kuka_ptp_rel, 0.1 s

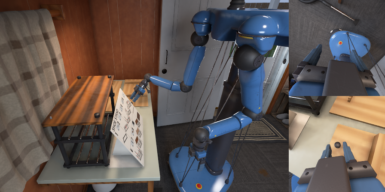R joints 35 1 98 36 -75 -57, 520 -374 831, 64 24 -73, 34 -94 0, 40. L joints 6 -32 115 0 -83 0, 232 231 713, 0 0 -100, 10 -100 0, 94. Torso joints 675. Base. Camera 651 804 1549, -17 -85 -50, -98 19 -1

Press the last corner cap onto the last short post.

R: PTP_REL {A1 -0.62, A2 0.40, A3 -1.46, A4 -0.05, A5 1.23, A6 -0.13}
